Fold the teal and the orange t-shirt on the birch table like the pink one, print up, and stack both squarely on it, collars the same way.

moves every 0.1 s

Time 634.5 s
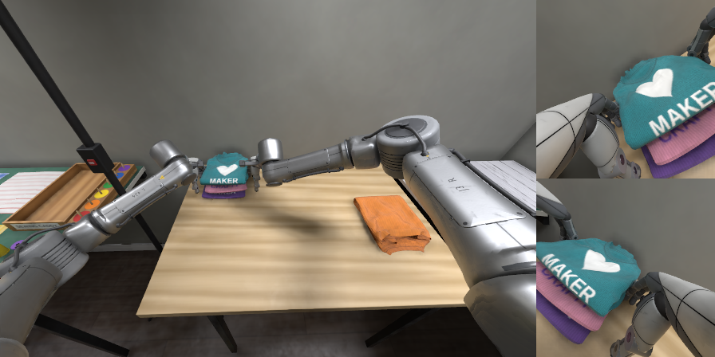C540 R484629402486599496476500597075t511506634i525596636m507597635r489597632e572549337 L430629400505600500505500400074t511494634i525404635m506404636r489404632e385596298

R501499495i501501499 L501499495
R501498495 L501499494
R501498495 L502498494
R501499495 L502498495
R500499495 L501499496
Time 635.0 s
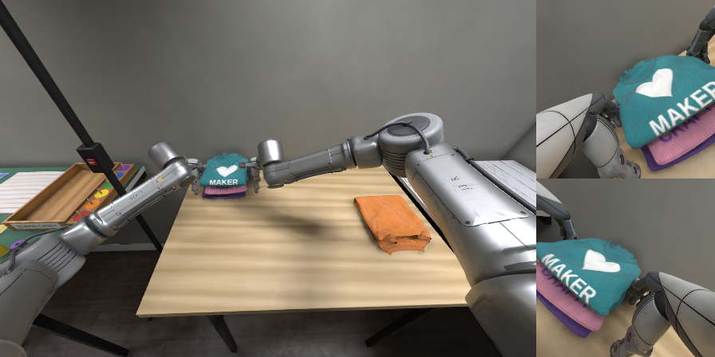C540 R484629400486599496476500597075t511506634i525596635m507597635r489597632e573548337 L431629397505600500504500400074t511494634i525404635m506404636r489404632e384597297

R500499495 L501499496
R501499496 L501499496
R501499496i500500501 L502499496
R501499496 L502499496
Li500501500
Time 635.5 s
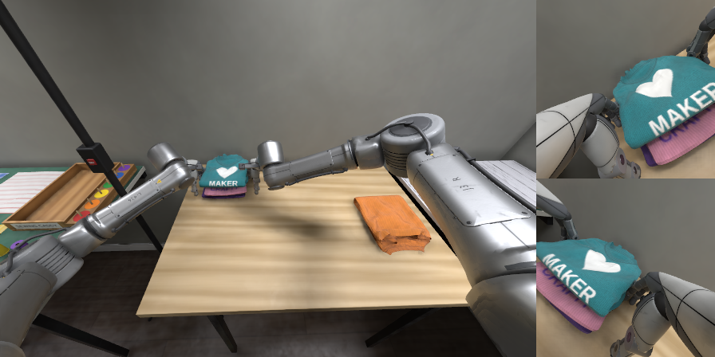C540 R484629399486599496475500597074t511506634i525596636m507597635r489597632e573548337 L431629396505600500504500400074t511494634i525404635m506404636r489404632e383597296

hold
hold
R502499500 L498499499
R504499500i500501499 L496499499
R505500500 L495499500
R504501501 L495499500
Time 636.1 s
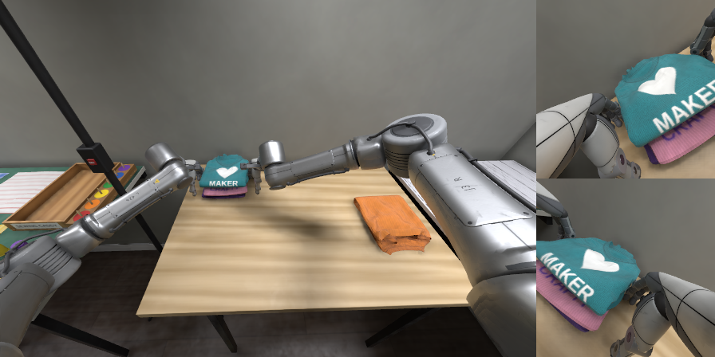C540 R485629399486599496475500597075t511506634i525597635m507597635r489597632e574548337 L429629396505600500504500400073t511494634i525405635m506404636r489404632e382597296

R503502501i500499500 L496499500i499500500
R501503501i500499500 L496499501
R501504502 L498501502
R501505503 L499502502
R500504502 L500504502
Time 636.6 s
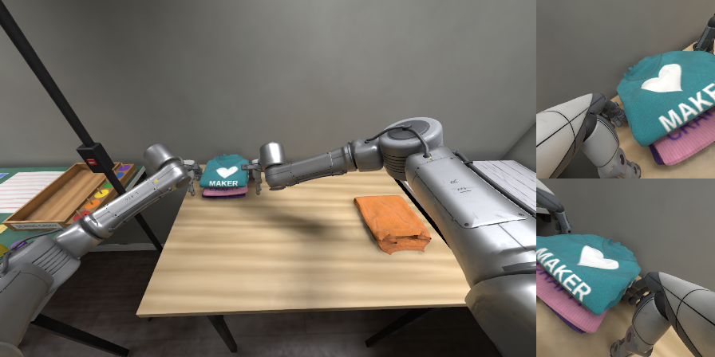C540 R486632401486599496475500597074t511506634i525596635m507597635r489597632e574550337 L427630397505600500504500400073t511494634i524405635m506404636r489404632e382597295

R500503501 L500506503
R499501500 L501505502
R498500499 L503502500
R497499499 L504500499
R496499499i500501501 L505499499
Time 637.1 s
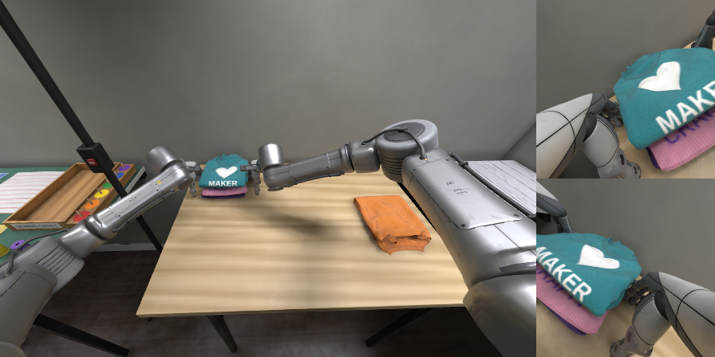C540 R485632401486599496475500597074t511506634i525596635m507597635r489597632e572551337 L428632398505600500504500400073t511494634i524405635m506404636r489404632e383598296

R495499498 L506499499
R496499498 L506499499i501499500
R497500498
Ri502501500 Li503499500
Ri503501500
Ri503501499 Li504499500
Ri504501499
R499499497 L504499498
